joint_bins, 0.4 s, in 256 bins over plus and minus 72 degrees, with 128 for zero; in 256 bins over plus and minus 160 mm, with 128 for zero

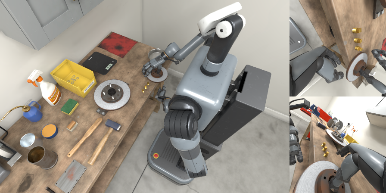R joints -5 95 -47 131 27 8 25, 391 -209 919, 19 29 -94, 53 77 35, 94, tips 15 -10 122, 28 99 126, 6 102 125, -18 102 121. L joints -31 13 -64 113 -21 -31 155, 279 -158 880, 34 -94 0, -35 -13 93, 26, tips 17 -26 123, 25 -68 125, 6 -68 124, -14 -68 121. Torso joints 731. Camera 55 490 1827, 26 -47 -84, -87 -49 0

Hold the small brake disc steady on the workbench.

128 135 122 130 122 137 127 250 130 132 129 128 128 128 128 128 128 128 128 128 128 128 128 128 128 128 128 68 128 128 128 128 128 128 128 128 128 128 128 128 128
